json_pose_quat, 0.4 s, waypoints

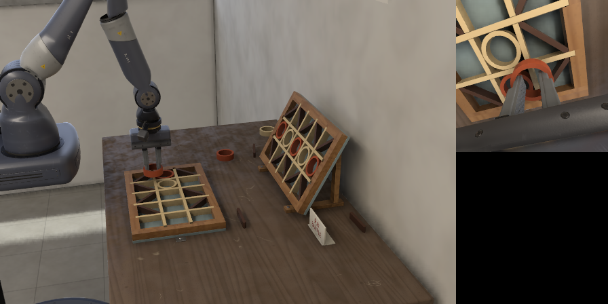R 378 8 61, 0 0 -100, -100 0 0, 22. Base. Camera 283 -1470 755, 19 89 -41, 98 -22 -2
{"arm": {"position": [0.378, 0.008, 0.061], "rotation": [0.001, -0.707, 0.707, 0.001], "gripper": 0.022}, "base": [0.000, 0.000, 0.000]}

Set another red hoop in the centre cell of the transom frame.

{"arm": {"position": [0.407, -0.087, 0.057], "rotation": [-0.001, -0.707, 0.707, -0.002], "gripper": 0.026}}
